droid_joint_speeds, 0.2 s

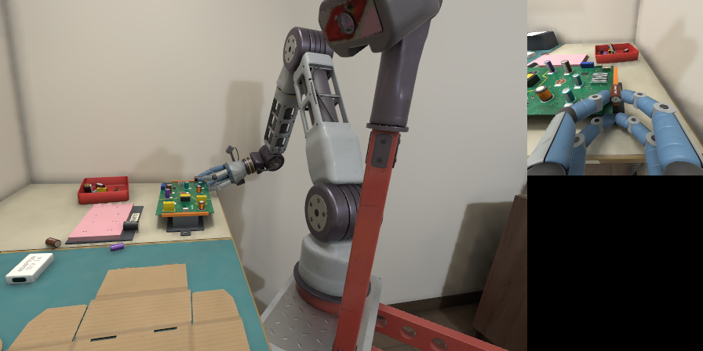R joints 43 30 126 84 69 -64, 808 -138 836, 67 64 -37, 69 -73 0, 11, tips 18 -12 147, 18 15 146, -18 7 144, -18 -7 144. Torso joints 226. Base. Camera 224 591 1129, 43 -87 -26, -88 -46 8

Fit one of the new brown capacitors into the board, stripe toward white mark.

[0.00, 0.00, 0.00, 0.00, 0.00, 0.00, 1.00, 0.000, 0.000, 0.000, 0.000, 0.000, 0.000, 0.000, -0.005, 0.000, 0.000, 0.000, 0.000, 0.000, 0.000, 0.000, 0.00]
